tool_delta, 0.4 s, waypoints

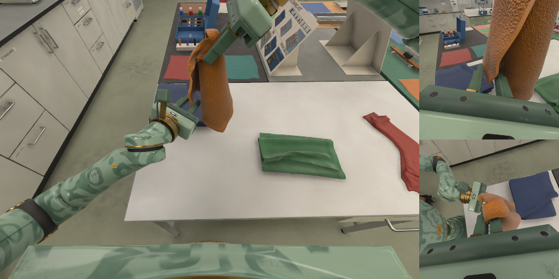R 1 185 341, -64 76 0, 0 0 100, 5. L -52 342 376, 39 21 90, 86 25 -44, 24. Base. Head 0 55. Camera 1414, 0 82 57, 100 0 0

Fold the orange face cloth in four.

R500500500500500500495 L500500500500500500494 B500500500 E500499
